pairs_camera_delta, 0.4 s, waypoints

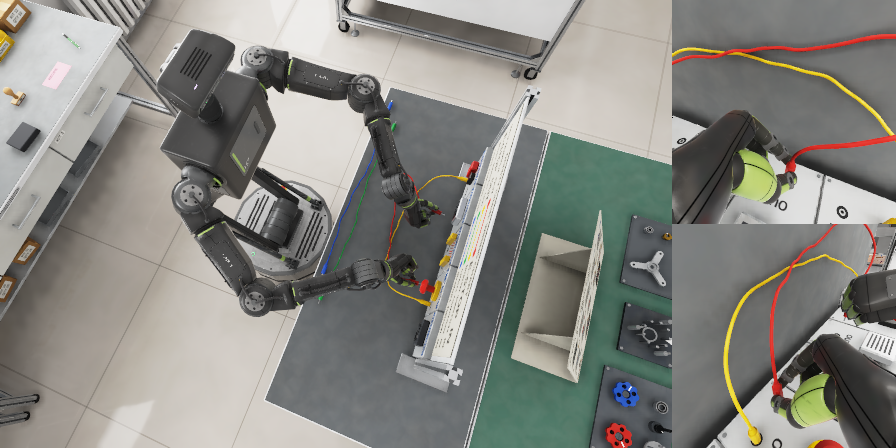R 232 172 1198, 69 60 41, 30 -75 59, 1, tips 13 35 124, 16 57 126, 6 45 63, -10 43 56, -22 42 51. L 311 -41 1260, 90 -3 44, 26 -77 -58, 1, tips 13 -34 124, 17 -56 127, 7 -45 63, -10 -43 56, -22 -42 51. Base. Camera 1290, -7 -30 -95

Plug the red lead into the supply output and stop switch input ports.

R: position x=+29 y=+9 z=+1 rotation rx=+0.0 ry=-0.4 rz=-1.0 grip=-1 thumb thumb_x=+0 thumb_y=+7 thumb_z=-2 index index_x=+1 index_y=-7 index_z=-2 middle middle_x=+0 middle_y=+0 middle_z=+2 ring ring_x=+0 ring_y=+0 ring_z=+1 little little_x=+1 little_y=-1 little_z=+0 | L: position x=+25 y=+20 z=-1 rotation rx=+0.2 ry=+0.0 rz=+0.6 grip=-1 thumb thumb_x=+3 thumb_y=-14 thumb_z=-4 index index_x=+2 index_y=+15 index_z=-6 middle middle_x=+0 middle_y=+0 middle_z=+0 ring ring_x=+0 ring_y=+0 ring_z=+0 little little_x=+0 little_y=+0 little_z=+0 | base forward=+0 left=+0 turn_left=+0.0
